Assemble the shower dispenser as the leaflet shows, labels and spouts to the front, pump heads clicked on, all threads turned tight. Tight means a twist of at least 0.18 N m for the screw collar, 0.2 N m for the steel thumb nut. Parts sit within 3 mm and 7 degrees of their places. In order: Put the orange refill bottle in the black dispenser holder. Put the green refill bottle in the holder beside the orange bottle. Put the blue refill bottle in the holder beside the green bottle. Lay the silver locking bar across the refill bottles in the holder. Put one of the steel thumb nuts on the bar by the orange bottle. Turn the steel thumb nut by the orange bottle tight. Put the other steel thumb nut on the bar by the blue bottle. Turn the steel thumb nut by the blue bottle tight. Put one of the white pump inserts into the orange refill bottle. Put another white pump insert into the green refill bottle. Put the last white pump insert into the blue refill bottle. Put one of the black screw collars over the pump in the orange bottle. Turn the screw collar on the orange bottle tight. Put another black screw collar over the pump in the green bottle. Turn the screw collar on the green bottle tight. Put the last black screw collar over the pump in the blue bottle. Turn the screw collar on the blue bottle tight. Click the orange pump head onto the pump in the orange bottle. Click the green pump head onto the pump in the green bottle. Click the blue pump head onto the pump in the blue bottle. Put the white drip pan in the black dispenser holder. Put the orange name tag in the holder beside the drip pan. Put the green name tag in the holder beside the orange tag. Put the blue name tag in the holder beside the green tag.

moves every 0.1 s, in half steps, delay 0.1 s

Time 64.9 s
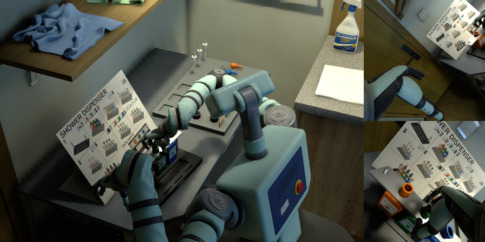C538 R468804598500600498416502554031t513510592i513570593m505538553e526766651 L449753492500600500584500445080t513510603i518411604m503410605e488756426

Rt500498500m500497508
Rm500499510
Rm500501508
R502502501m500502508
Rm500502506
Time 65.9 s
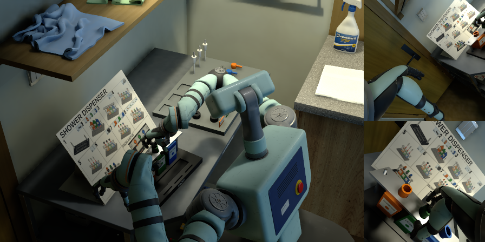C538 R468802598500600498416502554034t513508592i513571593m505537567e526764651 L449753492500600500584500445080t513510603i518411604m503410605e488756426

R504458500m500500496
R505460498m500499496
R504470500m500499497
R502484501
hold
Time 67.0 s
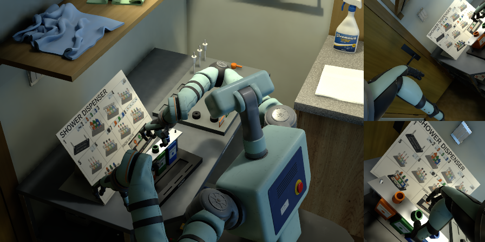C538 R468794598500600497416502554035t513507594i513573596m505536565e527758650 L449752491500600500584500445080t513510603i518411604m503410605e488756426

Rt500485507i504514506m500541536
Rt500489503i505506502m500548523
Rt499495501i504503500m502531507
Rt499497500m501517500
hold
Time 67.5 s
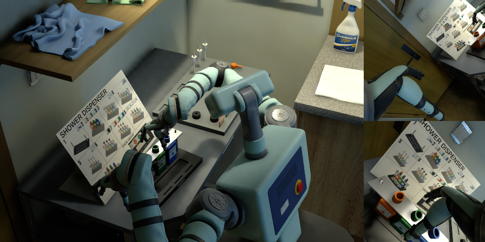C538 R468794598500600497416502554080t513491604i519589604m505584606e527758650 L449752492500600500584500445080t513510603i518411604m503410605e488756426

hold
R509490518500492500500t500503501i500497501m500497500
R516484536500484500500t500509501i500492501m500490500
R523488558500476500500t500514501i500489501m500487500e552546543
R528494571502468501500t500513500i500488500m500488500e566560547
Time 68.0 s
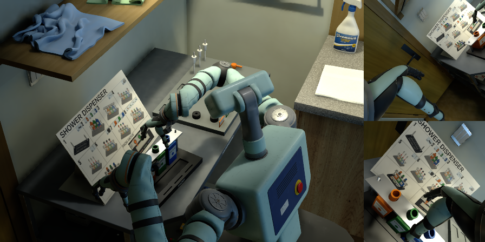C538 R470792603501600498412502547075t513495605i520583606m505582605e534763657 L449753491500600500584500445080t513510603i518411604m503410605e488756426

R529498578502466501500t500511500i500489500m500488500e578562546
R530502581500464500500t500512500i500489500m500488500e581560539
R530504581500464500500t500506500i500494500m500495500e581554530
R531506579502464501500t500505500i500496500m500496500e576548521
R531510579503464499500t500501500i500499500m500499500e573544515
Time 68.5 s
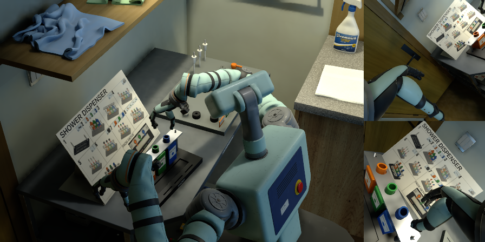C538 R477793626501600498401501515043t513512605i520568606m505567605e556778667 L449752492500600500584500445080t513510603i518411604m503410605e488756426

R530520581503462499500t500508499i500496499m500495499
R530524581502462501500t500501500i500499500m500499500
R530526581502464501500t500509499i500495500m500495500
R530528581502464501500t500498500i500499500m500501500e538536496
R530528581503464499500e525534494
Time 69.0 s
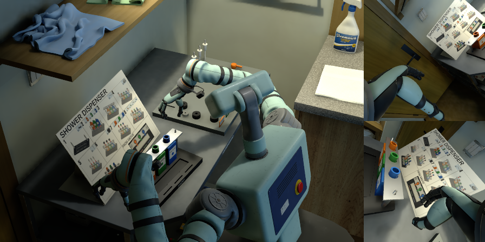C538 R484799646500600499401500483035t513516604i520565605m505563605e570786668 L449752492500600500584500445080t513510603i518411604m503410605e488756426

R529528578503464499500
R529530578503464499500
R530530581503464499500
R529528578502468501500
R524524565502480501500
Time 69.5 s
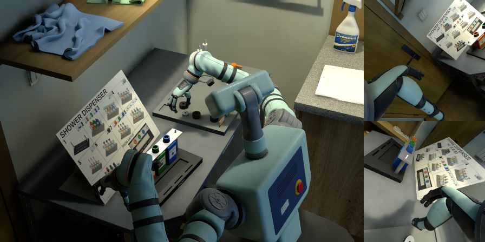C538 R492808671500600499414499448037t513514604i520564605m505565605e575793667 L449752492500600500584500445080t513510603i518411604m503410605e488756426

R519520549503492499500
R510522525
R504526506
R502516501
hold
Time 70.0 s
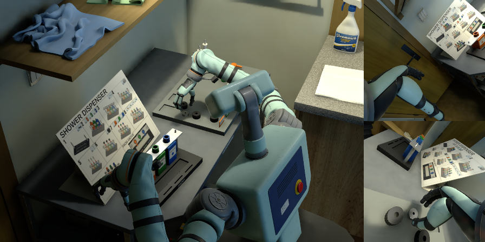C538 R495815680499600500418499443037t513514604i520564605m505565605e575795666 L449752492500600500584500445080t513510603i518411604m503410605e488756426

hold
hold
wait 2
R500496496
hold
hold
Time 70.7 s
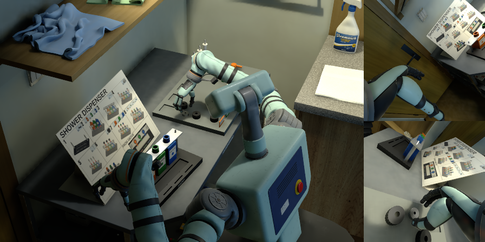C538 R495815680500600500418500443037t513514604i520564605m505565605e575795666 L449752492500600500584500445080t513510603i518411604m503410605e488756426

hold
R501508498500498500500
R502518496
R502520496498498499500
R501520498t500502500i500498500m500498500e492518494
R501518498t500508500i500492500m500493500e495518493
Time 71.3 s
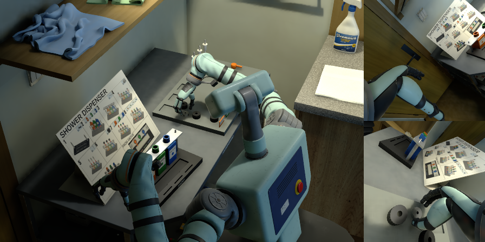C538 R495820679500600500419500442037t513514604i520564605m505565605e574798665 L449752492500600500584500445080t513510603i518411604m503410605e488756426

R503514499t500503500i500499500m500499500e497512496
R503506499t501514497i500494499m500495499e497508496
Rt500502500i500497500m500497500
Rt500499501
Rt500498501i500501501m500501501
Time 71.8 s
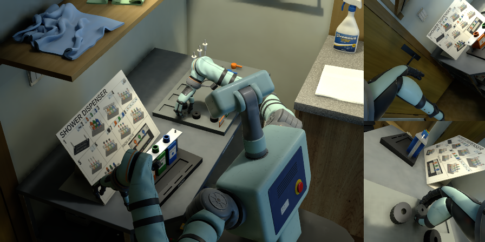C538 R495823679500600499419500442023t513523604i520558605m505559605e574800665 L449752492500600500584500445080t513510603i518411604m503410605e488756425

Rt501514496i499495498m500495498
Rt503529489i498486496m500487495
R501494498t504532485i498483494m500484493
R502476496t503528487
R500456491t503526488
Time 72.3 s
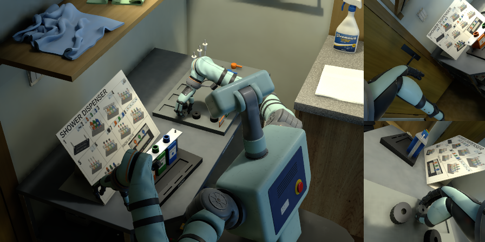C538 R495822679500600499419500442016t514527603i520555605m506557604e574799665 L449752492500600500584500445080t513510603i518411604m503410605e488756425

R492450476500498500500t502524490i498487496m499485495
R483452456500496500500t502521491i499489496m499487495
R473458431500494500500t502519493i499491498m499490497
R466462415500494500500t501516494i499492498m499491497
R462462408499494502500t501513495i499494498m500492497
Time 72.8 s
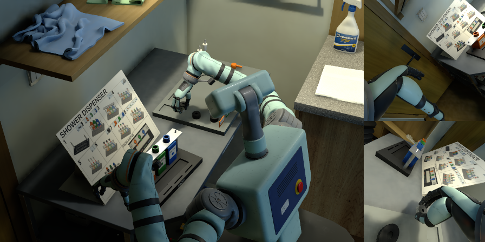C538 R490810667501600500421501439017t513527603i520555605m505557605e571794666 L449752492500600500584500445080t513510603i518411604m503410605e488756425

R461462406499494502500t501511496i499494498m500493497
R461462406499492502500t501510497i499495498e449494495
R463464407499492502500t501512497e442494492
R463464407500494500500t501515495i499493498m500492497e438490490
R463464407498494499500t502518494m500491497
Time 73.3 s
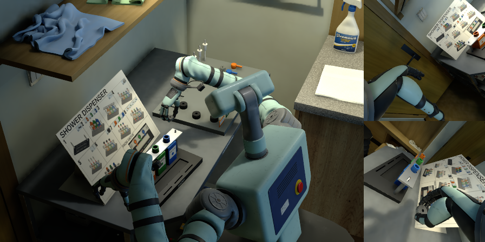C538 R481802644500600501424501435018t513525604i520555604m505557604e560791666 L449752492500600500584500445080t513510603i518411604m503410605e488756426

R462464404497492501500
R462466404499492502500t502519494i499492498m499490497
R462470404499492502500t502518494
R462476404499492502500
R462484404499494502500t501515495i498492498e429496459
